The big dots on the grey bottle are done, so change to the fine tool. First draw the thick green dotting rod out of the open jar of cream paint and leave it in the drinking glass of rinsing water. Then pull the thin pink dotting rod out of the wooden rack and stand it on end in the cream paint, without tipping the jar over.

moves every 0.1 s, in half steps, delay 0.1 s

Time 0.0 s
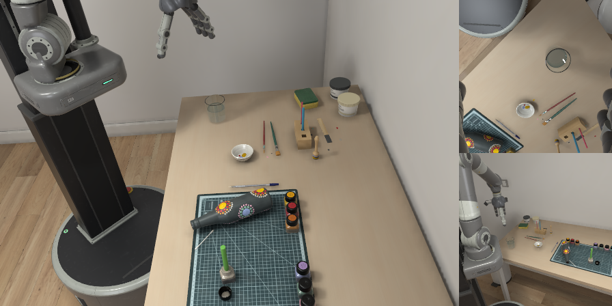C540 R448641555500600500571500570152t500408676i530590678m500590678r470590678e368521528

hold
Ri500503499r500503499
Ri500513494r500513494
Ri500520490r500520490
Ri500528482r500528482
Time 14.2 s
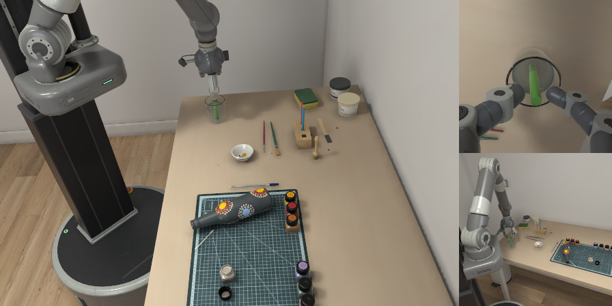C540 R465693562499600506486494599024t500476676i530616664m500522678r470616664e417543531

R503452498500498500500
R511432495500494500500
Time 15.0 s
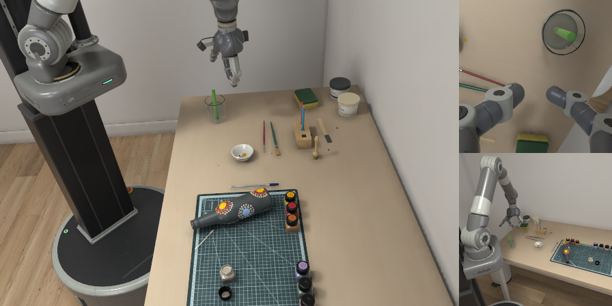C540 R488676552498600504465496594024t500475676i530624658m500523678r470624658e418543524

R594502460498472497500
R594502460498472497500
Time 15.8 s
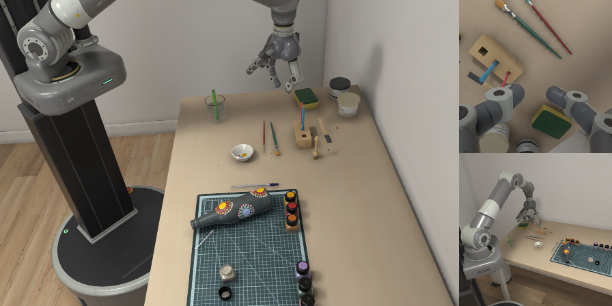C540 R527677536498600501432498574024t500475676i530624657m500522678r470624657e437566518

R563524475499488496500
R537528486499494496500
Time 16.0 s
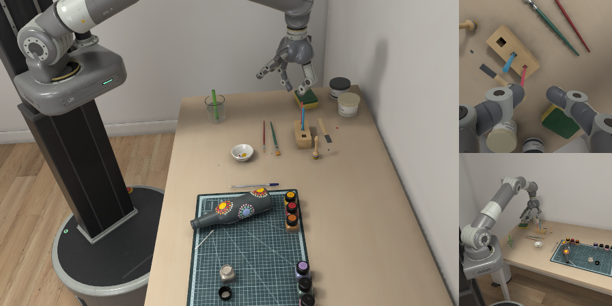C540 R537680532499600500427499569024t500475676i530624657m500522678r470624657e444580518

R517522493
R506510498499498498500
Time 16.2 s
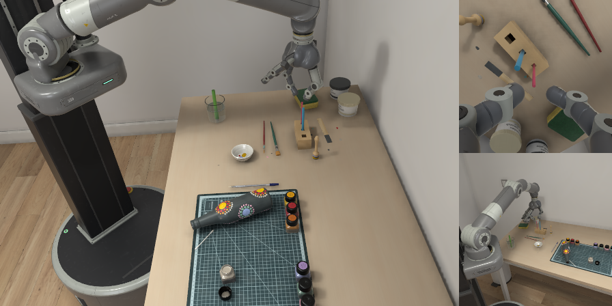C540 R538682531499600500427499568024t500475676i530624657m500522678r470624657e445582518

hold
hold
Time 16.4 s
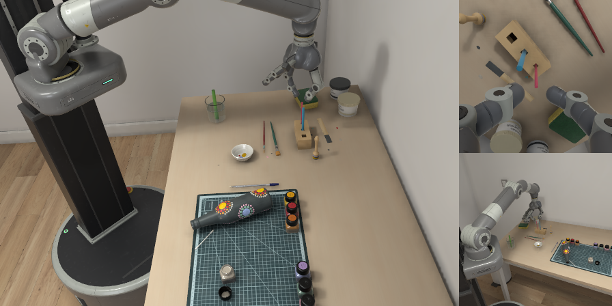C540 R539683531499600500426500568024t500475676i530624657m500522678r470624657e446584518

hold
R501512504
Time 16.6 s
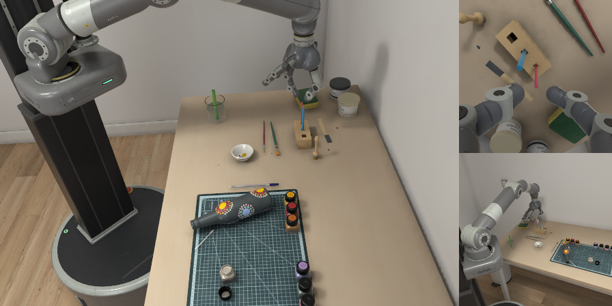C540 R539683531500600500426500568024t500475676i530624657m500522678r470624657e446583518

R502526506
R502536506
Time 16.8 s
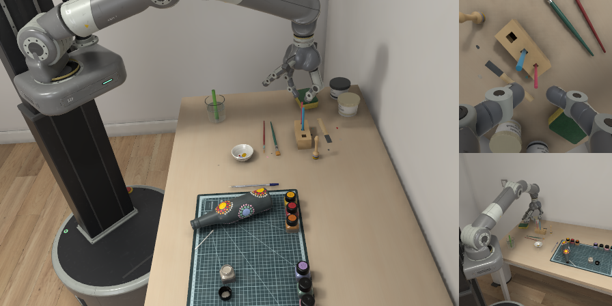C540 R539686532500600500426500568024t500475676i530624657m500522678r470624657e446585519

R502538503
R498534501
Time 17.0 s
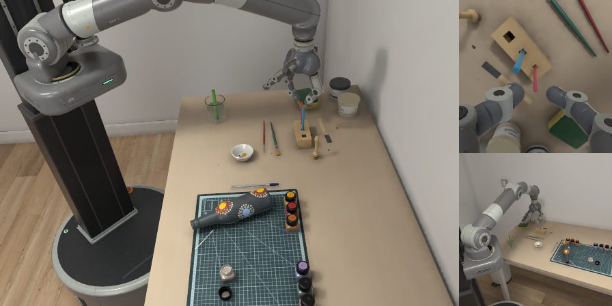C540 R539690532500600500426500568024t500475676i530624657m500522678r470624657e447588519

R500524500
R500512500
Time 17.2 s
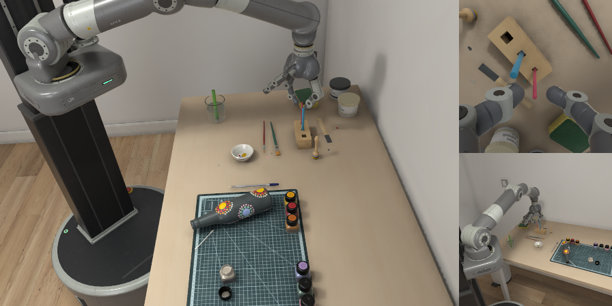C540 R539692532500600500426500568024t500475676i530624657m500522678r470624657e448588519

hold
hold
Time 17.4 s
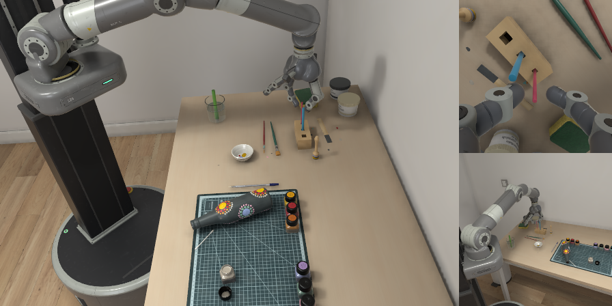C540 R539693532500600500426500568024t500475676i530624657m500522678r470624657e448590519

hold
hold
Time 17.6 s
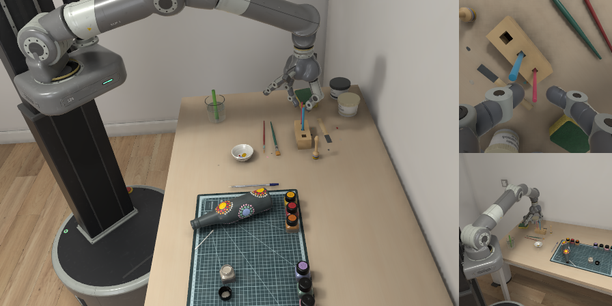C540 R539693532500600500426500568024t500475676i530624657m500522678r470624657e448589519

Rt500505500m500494500
hold
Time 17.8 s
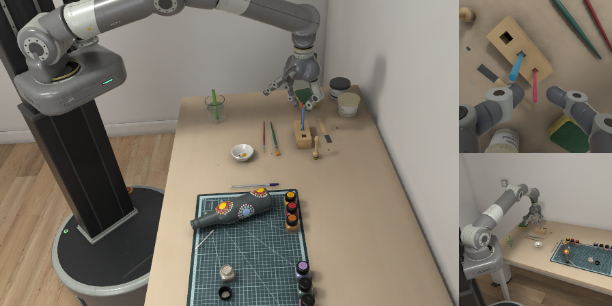C540 R539693532500600500426500568024t500475676i530624657m500522678r470624657e448589519

Rt500505500m500494500
Rt500505500m500494500
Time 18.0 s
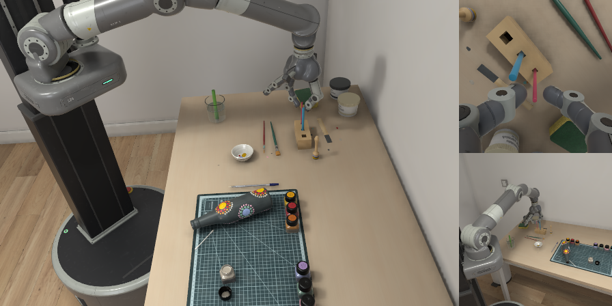C540 R539693532500600500426500568016t500479676i530624657m500518678r470624657e448589519

Rt500505500m500494500
Rt500505500m500494500
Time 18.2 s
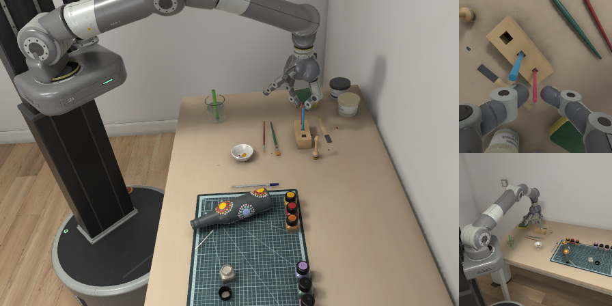C540 R539693532500600500426500568009t500482676i530624657m500514679r470624657e448589519

Rt500505500m500494500
Rt500505500m500494500
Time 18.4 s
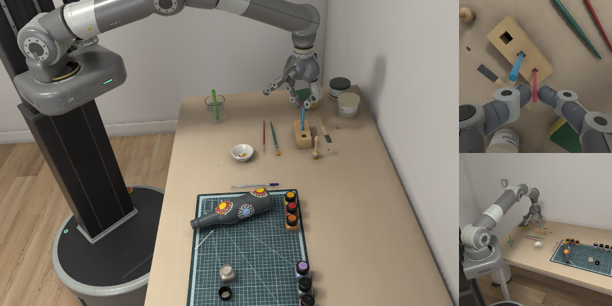C540 R539693532500600500426500568004t500484676i530624657m500512679r470624657e448589519

Rt500501500m500498499
Rt500503498i500497502m500494497r500497502
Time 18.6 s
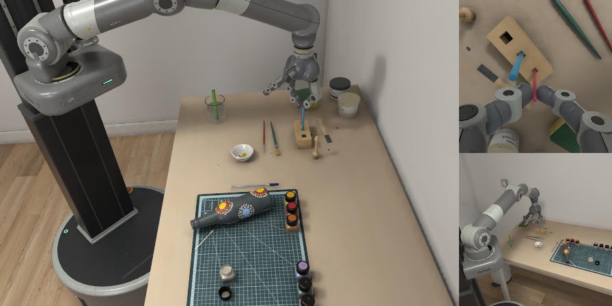C540 R539693532500600500426500568002t500485676i530624657m500510679r470624657e448589519

R500492500t500504498i500493506m500493496r500493506
R500474500t500505498i500493506m500492497r500493506
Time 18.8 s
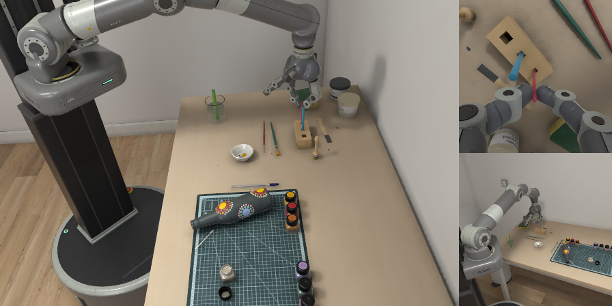C540 R539693532500600500426500568001t500485676i530622659m500510678r470622659e448589519

R499456498i500492506r500492506
R499442498i500492506r500492506
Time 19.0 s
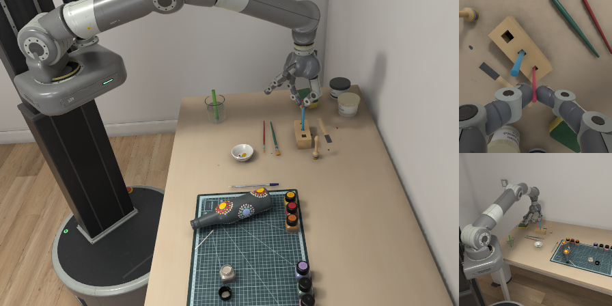C540 R539689532500600500426500568001t500485676i530618662m500510678r470618662e447588519

R500442500i500492506r500492506
R500454500i500492505r500492505
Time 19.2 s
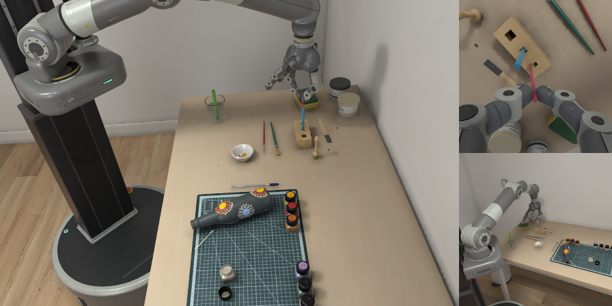C540 R539683532500600500426500568001t500486676i530613666m500510678r470613666e446585519

R498472501
R500488500
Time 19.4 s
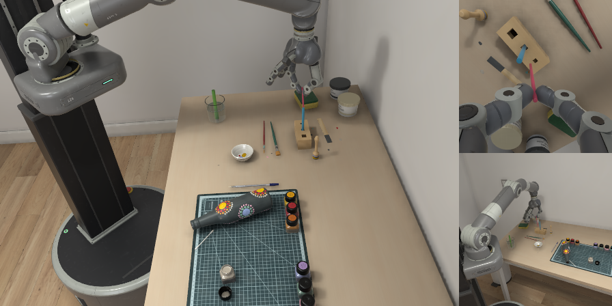C540 R539678532500600500426500568001t500486676i530607670m500510678r470607670e445582519

Ri500498501r500498501
hold
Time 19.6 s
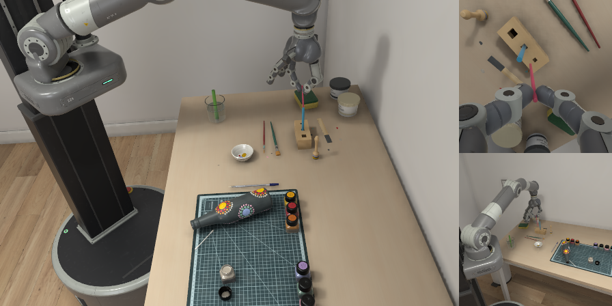C540 R539678532500600500426500568001t500486676i530606670m500510678r470606670e445582519

hold
R499480498500502500500
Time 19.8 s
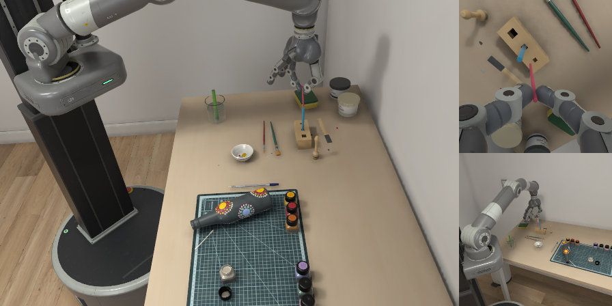C540 R539678532500600500426500568001t500486676i530606670m500510678r470606670e445582519

R498460497500506500500
R494434487500510500500
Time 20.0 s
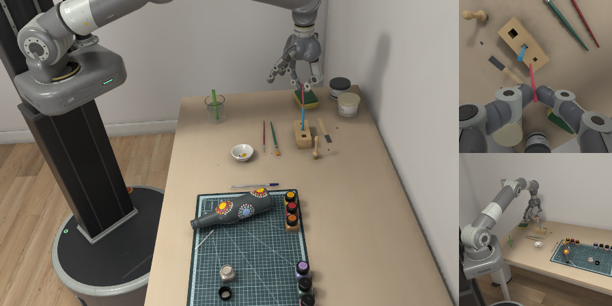C540 R539675532500600500427500569001t500486676i530606670m500510678r470606670e445581519

R487418475500512500500
R478420452501516502500
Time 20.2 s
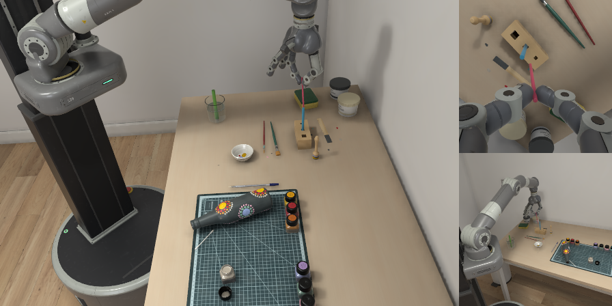C540 R539667531500600500430500572001t500486676i530606670m500510678r470606671e443577519

R468438430501520502500
R460464413501522502500
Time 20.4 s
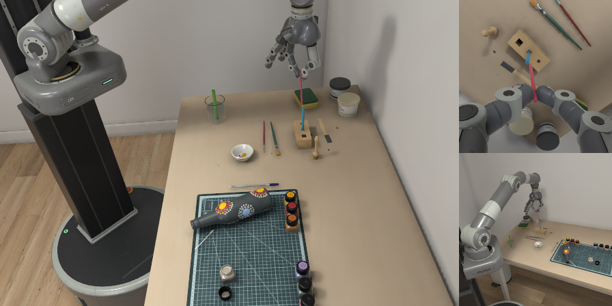C540 R536659525500600500435500576001t500486676i530606670m500510678r470606671e440571517

R457484405501524502500
R455496402501526502500
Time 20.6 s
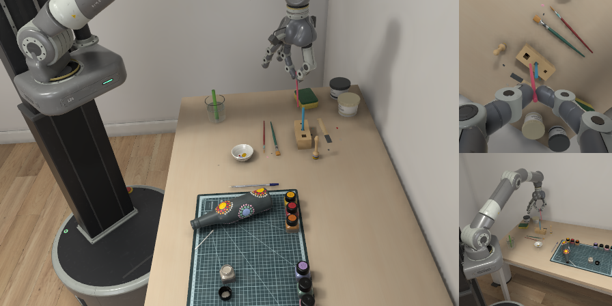C540 R530656512500600501444500583001t500486676i530606670m500510678r470606671e434563509

R455500402501526502500
R454500400501526502500
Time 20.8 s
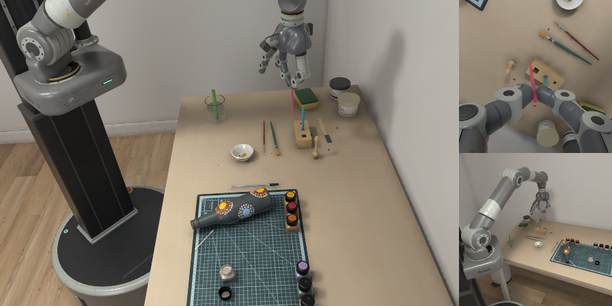C540 R525656501500600501453499588001t500486676i530606670m500510678r470606671e430559504

R455500402501528502500
R455500402501530502500e474482467
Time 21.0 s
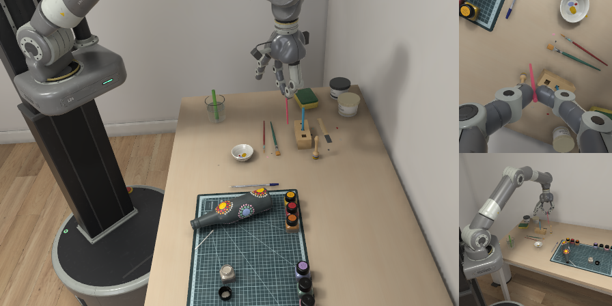C540 R521656493500600502460498591001t500486676i530606670m500510678r470606671e429558502

R457498401501530502500e475486468
R455498402501530502500e476488466
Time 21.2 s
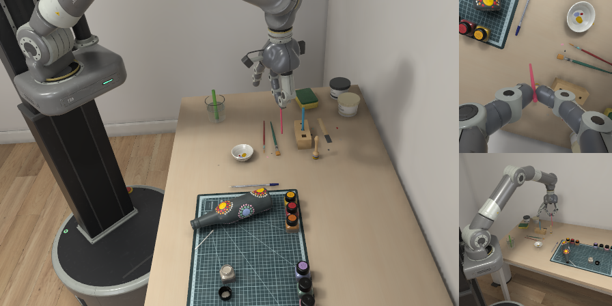C540 R517656482499600502471498596001t500486676i530606670m500510678r470606671e425556498

R454500400503532500500e476490466
R457500401503532500500
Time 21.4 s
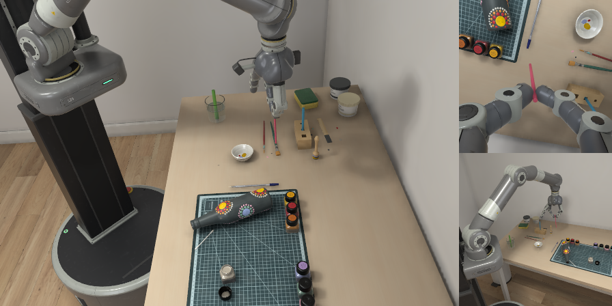C540 R511655468500600503485497599001t500486676i530606670m500510678r470606671e421554492

R457500401501532502500
R455500402501530502500
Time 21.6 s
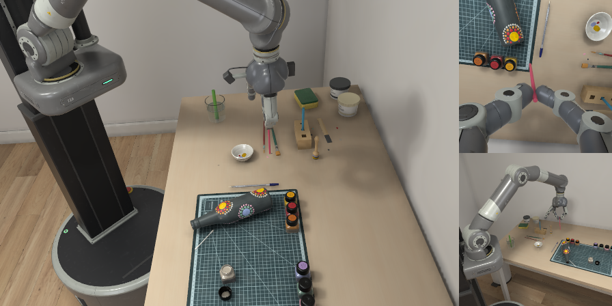C540 R507655460500600504494496600001t500486676i530606670m500510678r470606671e420554490

R455500402500530500500
R455500402500530500500
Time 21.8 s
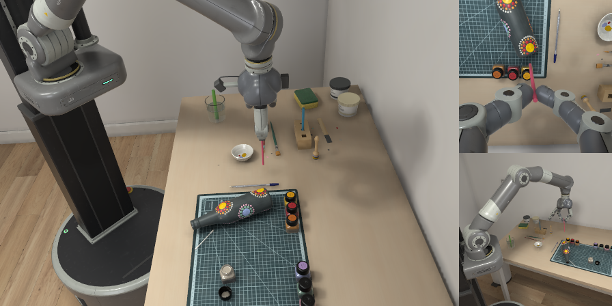C540 R502656449500600505506495600001t500486676i530606670m500510678r470606671e418554486

R455500402502530499500
R455500402502530499500
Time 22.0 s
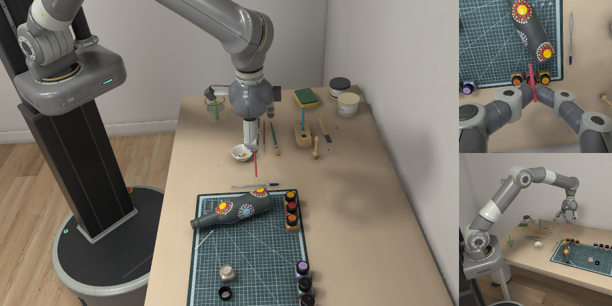C540 R496655436501600505521495598001t500486676i530606670m500510678r470606671e415555480

R454500400500528500500
R458500402500526500500
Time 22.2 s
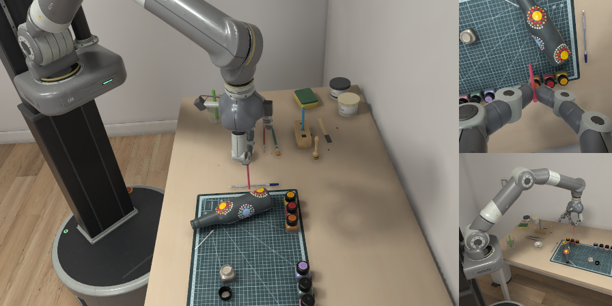C540 R491655425502600505531494595001t500486676i530606670m500510678r470606671e413556475

R456502404502526499500
R455508402502526499500
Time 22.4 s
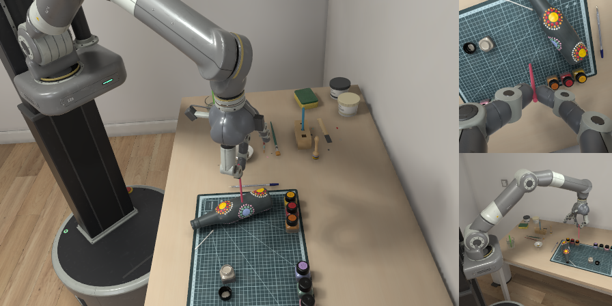C540 R488656417502600506538494592001t500486676i530606670m500510678r470606671e412558473

R457518405500524500500
R464544418500520500500
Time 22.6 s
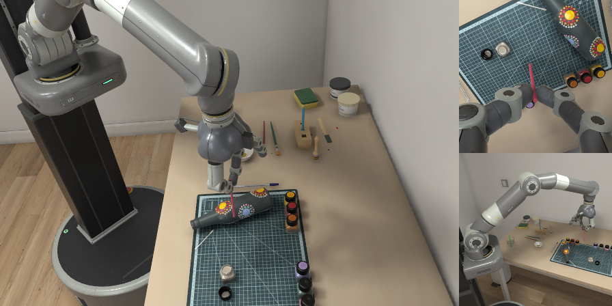C540 R483657406503600506547493588001t500486676i530606670m500510678r470606671e411561468

R470570433500518500500
R478584455499516498500
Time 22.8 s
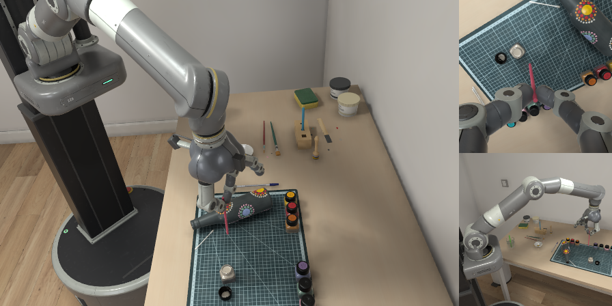C540 R478665396503600507555493583001t500486676i530606670m500510678r470606671e411569461

R489584474499514498500
R497568492
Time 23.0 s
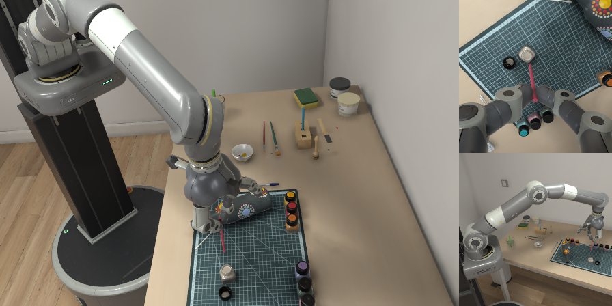C540 R477674393504600507560492580001t500486676i530606671m500510678r470606671e411574458

R500546497
R500520500
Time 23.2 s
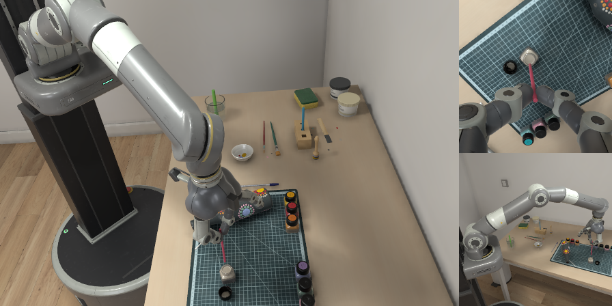C540 R477679392504600507560492579001t500486676i530606671m500510678r470606671e411576457

R498504501
hold
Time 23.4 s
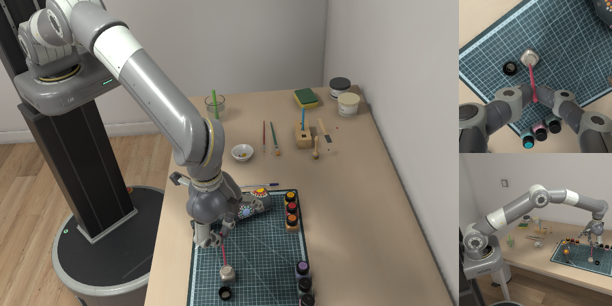C540 R477680392504600506560492580001t500486676i530606671m500510678r470606671e412577457

hold
R500514500
